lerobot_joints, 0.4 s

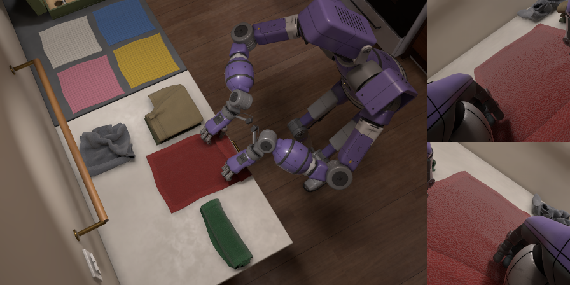R joints 96 35 -81 100 30 -70 72, 600 -79 829, 10 4 -99, 100 0 10, 43, tips 15 18 124, 21 75 125, 5 76 125, -13 76 121. L joints 75 27 -52 100 19 -79 53, 601 78 830, 10 -3 -99, -99 0 -10, 43, tips 15 -18 125, 21 -76 126, 4 -75 125, -12 -76 122. Torso joints 375. Base. Camera 961 620 2415, -20 -39 -90, -89 46 0
{"right_j1.pos": 96.4, "right_j2.pos": 35.0, "right_j3.pos": -81.0, "right_j4.pos": 100.3, "right_j5.pos": 30.4, "right_j6.pos": -69.9, "right_j7.pos": 72.5, "right_grip.pos": 44, "right_thumb_x.pos": 15.1, "right_thumb_y.pos": 18.1, "right_thumb_z.pos": 124.5, "right_index_x.pos": 21.2, "right_index_y.pos": 75.2, "right_index_z.pos": 125.2, "right_middle_x.pos": 4.5, "right_middle_y.pos": 76.0, "right_middle_z.pos": 124.9, "right_ring_x.pos": -12.7, "right_ring_y.pos": 75.9, "right_ring_z.pos": 121.5, "left_j1.pos": 75.5, "left_j2.pos": 26.8, "left_j3.pos": -52.0, "left_j4.pos": 100.2, "left_j5.pos": 19.0, "left_j6.pos": -79.2, "left_j7.pos": 52.6, "left_grip.pos": 45, "left_thumb_x.pos": 15.1, "left_thumb_y.pos": -17.9, "left_thumb_z.pos": 124.5, "left_index_x.pos": 20.6, "left_index_y.pos": -75.8, "left_index_z.pos": 125.6, "left_middle_x.pos": 4.1, "left_middle_y.pos": -75.5, "left_middle_z.pos": 125.2, "left_ring_x.pos": -12.4, "left_ring_y.pos": -76.2, "left_ring_z.pos": 121.6, "t1.pos": 375.0, "forward.pos": 0.0, "left.pos": 0.0, "turn_left.pos": 0.0}

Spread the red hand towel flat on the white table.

{"right_j1.pos": 96.6, "right_j2.pos": 35.5, "right_j3.pos": -82.4, "right_j4.pos": 101.1, "right_j5.pos": 27.6, "right_j6.pos": -68.9, "right_j7.pos": 74.6, "right_grip.pos": 45, "right_thumb_x.pos": 14.9, "right_thumb_y.pos": 17.8, "right_thumb_z.pos": 124.3, "right_index_x.pos": 21.3, "right_index_y.pos": 75.2, "right_index_z.pos": 125.2, "right_middle_x.pos": 4.5, "right_middle_y.pos": 76.4, "right_middle_z.pos": 125.1, "right_ring_x.pos": -12.9, "right_ring_y.pos": 76.1, "right_ring_z.pos": 121.4, "left_j1.pos": 74.5, "left_j2.pos": 27.3, "left_j3.pos": -52.3, "left_j4.pos": 101.0, "left_j5.pos": 16.7, "left_j6.pos": -77.6, "left_j7.pos": 53.5, "left_grip.pos": 45, "left_thumb_x.pos": 15.0, "left_thumb_y.pos": -17.7, "left_thumb_z.pos": 124.6, "left_index_x.pos": 20.5, "left_index_y.pos": -76.0, "left_index_z.pos": 125.7, "left_middle_x.pos": 3.8, "left_middle_y.pos": -76.3, "left_middle_z.pos": 124.9, "left_ring_x.pos": -12.3, "left_ring_y.pos": -76.3, "left_ring_z.pos": 121.2, "t1.pos": 374.5, "forward.pos": 0.0, "left.pos": 0.0, "turn_left.pos": 0.0}
